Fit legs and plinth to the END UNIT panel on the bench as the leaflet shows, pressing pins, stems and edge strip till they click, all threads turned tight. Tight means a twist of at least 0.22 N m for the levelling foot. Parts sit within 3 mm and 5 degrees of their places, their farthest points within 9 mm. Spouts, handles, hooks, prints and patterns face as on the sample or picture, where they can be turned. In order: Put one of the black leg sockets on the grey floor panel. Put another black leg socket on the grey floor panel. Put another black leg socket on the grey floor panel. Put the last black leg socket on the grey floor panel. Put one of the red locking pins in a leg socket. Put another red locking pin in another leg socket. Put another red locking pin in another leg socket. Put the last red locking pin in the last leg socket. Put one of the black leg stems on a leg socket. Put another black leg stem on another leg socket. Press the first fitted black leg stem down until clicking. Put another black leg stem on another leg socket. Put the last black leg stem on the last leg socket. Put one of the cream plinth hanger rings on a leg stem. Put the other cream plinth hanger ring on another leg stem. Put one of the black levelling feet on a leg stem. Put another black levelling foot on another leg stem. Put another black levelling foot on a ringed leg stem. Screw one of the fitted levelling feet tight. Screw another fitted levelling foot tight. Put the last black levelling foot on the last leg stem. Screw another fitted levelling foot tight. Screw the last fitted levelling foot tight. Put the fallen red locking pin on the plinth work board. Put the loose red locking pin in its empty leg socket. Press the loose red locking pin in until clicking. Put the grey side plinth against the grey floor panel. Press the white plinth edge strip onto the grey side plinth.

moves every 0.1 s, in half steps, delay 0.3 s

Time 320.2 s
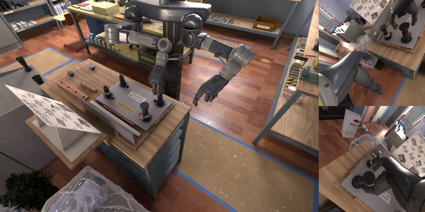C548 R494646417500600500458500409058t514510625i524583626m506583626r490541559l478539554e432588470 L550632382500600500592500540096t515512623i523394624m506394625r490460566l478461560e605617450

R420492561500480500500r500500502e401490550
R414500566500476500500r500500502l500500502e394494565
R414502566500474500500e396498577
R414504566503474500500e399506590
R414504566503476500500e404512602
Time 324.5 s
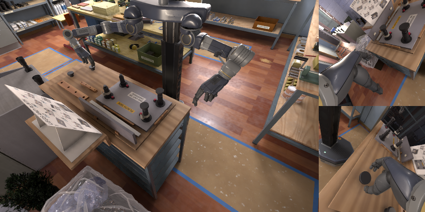C548 R352667522500600500581500441059t514510625i524584626m506584626r490541566l478539559e389620580 L550632382500600500592500540096t515512623i523394624m506394625r490460566l478461560e605618450

hold
R503506505
R505514507
R505522507e505506504
R506526505e505506504
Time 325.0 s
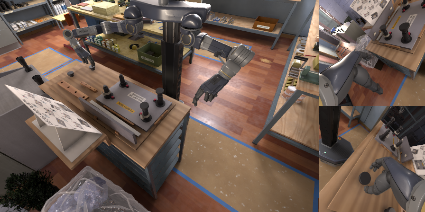C548 R353667522500600500581500441059t514510625i524584626m506584626r490541566l478539559e389620580 L550632382500600500592500540096t515512623i523394624m506394625r490460566l478461560e605618450

R505524504
R503518503
hold
hold
Rt501503500i500497500m501495500
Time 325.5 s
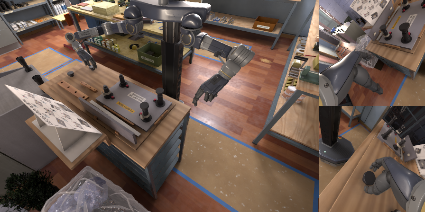C548 R354673523500600500581500441059t514510625i524584626m506584626r490541566l478539559e390623581 L550632382500600500592500540096t515512623i523394624m506394625r490460566l478461560e605617450

Rt501504500
Rt500504500i500497500m500494500
Rt500504500i500495500m500494500
Rt500504500m500494500
Rt500504500i500494500m500494500
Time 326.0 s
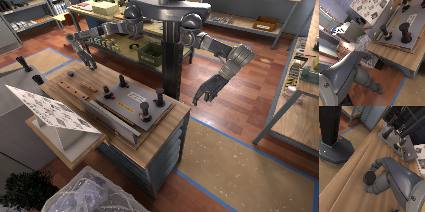C548 R354673523500600500581500441053t515513625i524581626m507579626r490541566l478539559e390623581 L550632382500600500592500540096t515512623i523394624m506394625r490460566l478461560e605617450

Rt500499499i500493499m500499499
Ri500493499
Ri500494500
Rt500507500i500499500m500496500
Rt501514499i499498499m500494499r500500498l501501498
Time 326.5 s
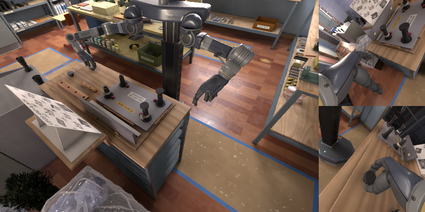C548 R354673523500600500581500441045t515514624i524573625m506574626r490541566l478539559e390623581 L550632382500600500592500540096t515512623i523394624m506394625r490460566l478461560e605617450

Rt501518498i499495498m500492498r500500497
Rt501516498l501500497
Ri499492499m500491498r500500497l501500498
Rr500500497l500500498
Rl500500498
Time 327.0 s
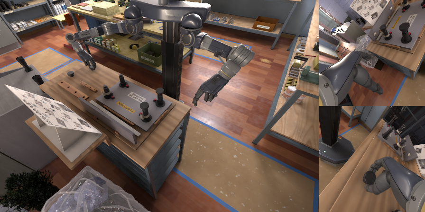C548 R354673523500600500581500441042t515516624i524572625m506572625r490541563l479540557e390623581 L550632382500600500592500540096t515512623i523394624m506394625r490460566l478461560e605617450

Rr500500497l500500498
Lt500496501i500507501m500504500
R500492503r500501497l500501498 L497498503500496500500t500488501i500515501m500512500
R500482503 L492500504500490500500i501514501m500512500
R502476501 L482500503500482500500t500487500i501511500m500512500
R502472501t501516498r500501498l500501498 L473500504500474500500t500488500i500504500m500512500
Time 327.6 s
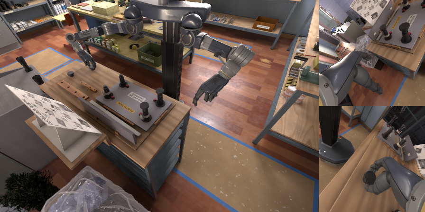C548 R354673523500600500581500441041t515515624i524572626m507572626r490540559l479540554e390623581 L550632382500600500592500540096t515511623i523397625m506395625r490460566l478461560e605617450

R503472500500498500500 L469502506500466500500t500494500i500504500m500505500
R504474495 L466504506499464502500t500495500i500504500m500505500
R510474488500496500500 L465502505499464502500t500490500i500505500m500504500r500500499l501500499e501488498
R516474477500490500500e491482492 L465502505500464500500t500498500i500502500m500502500r500499500l501500500
R530474455500482500500 L465502505500462500500
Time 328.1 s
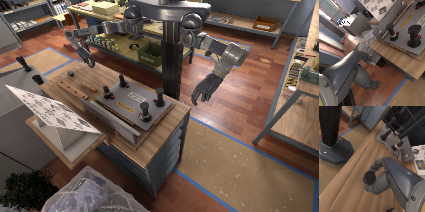C548 R354667523500600500581500441041t515515624i524571626m507572626r490542556l478541551e390621581 L544632383500600501582499558064t515492624i524413626m506414625r490460566l478461560e605618451

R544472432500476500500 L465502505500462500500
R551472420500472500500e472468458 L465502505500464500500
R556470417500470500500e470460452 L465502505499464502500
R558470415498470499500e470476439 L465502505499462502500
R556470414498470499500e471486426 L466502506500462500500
